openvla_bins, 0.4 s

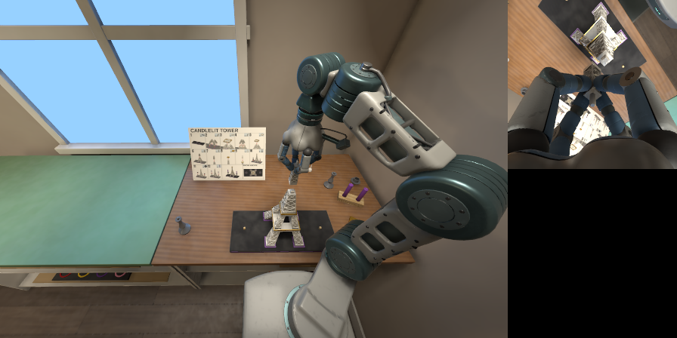R 133 -9 527, 0 70 71, -100 3 -3, 11, tips 0 -15 155, 15 0 155, 0 15 156, -15 0 155. Base. Head 0 45. Camera 754, 0 -71 -71

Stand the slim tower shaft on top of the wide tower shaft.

126 141 113 128 131 131 0 128 128 128 128 128 128 128 128 128 128 128 128 128 128 128 128 128
